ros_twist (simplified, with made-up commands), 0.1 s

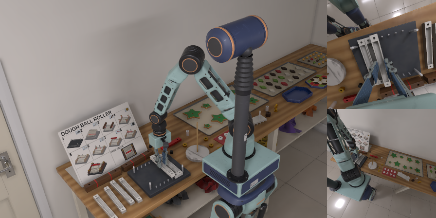R 337 216 78, 0 1 -100, 5 100 1, 22. Base. Camera -760 989 1210, 69 -51 -52, -62 -78 -6

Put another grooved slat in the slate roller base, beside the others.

twist: {linear: {x: 0.006, y: 0.008, z: -0.021}, angular: {x: 0.00, y: 0.00, z: 0.00}}
gripper: {position: 0.010}
cmd_vel: {linear: {x: 0.000, y: 0.000}, angular: {z: 0.00}}
